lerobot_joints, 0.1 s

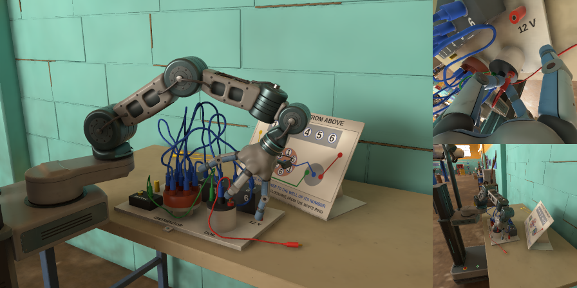R joints 16 49 51 66 5 101 86, 358 -351 109, -24 57 -78, -92 -40 0, 7, tips 0 -13 157, 97 0 156, 0 13 157, -97 0 156. Torso joints 574. Base. Camera -454 -994 529, 73 62 -27, 64 -77 -2
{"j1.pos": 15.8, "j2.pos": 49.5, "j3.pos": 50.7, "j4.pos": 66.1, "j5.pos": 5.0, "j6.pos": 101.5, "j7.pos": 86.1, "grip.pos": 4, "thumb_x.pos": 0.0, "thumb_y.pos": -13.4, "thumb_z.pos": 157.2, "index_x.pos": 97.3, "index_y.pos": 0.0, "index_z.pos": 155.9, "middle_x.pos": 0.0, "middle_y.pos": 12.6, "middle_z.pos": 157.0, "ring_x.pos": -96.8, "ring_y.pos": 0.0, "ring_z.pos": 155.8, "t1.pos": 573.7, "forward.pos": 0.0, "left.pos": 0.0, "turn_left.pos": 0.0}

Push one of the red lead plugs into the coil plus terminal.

{"j1.pos": 15.7, "j2.pos": 49.5, "j3.pos": 51.3, "j4.pos": 66.0, "j5.pos": 5.2, "j6.pos": 101.0, "j7.pos": 85.9, "grip.pos": 0, "thumb_x.pos": 0.0, "thumb_y.pos": -2.8, "thumb_z.pos": 151.9, "index_x.pos": 97.2, "index_y.pos": 0.0, "index_z.pos": 156.0, "middle_x.pos": 0.0, "middle_y.pos": -3.0, "middle_z.pos": 148.5, "ring_x.pos": -96.8, "ring_y.pos": 0.0, "ring_z.pos": 155.8, "t1.pos": 573.8, "forward.pos": 0.1, "left.pos": 0.0, "turn_left.pos": 0.0}
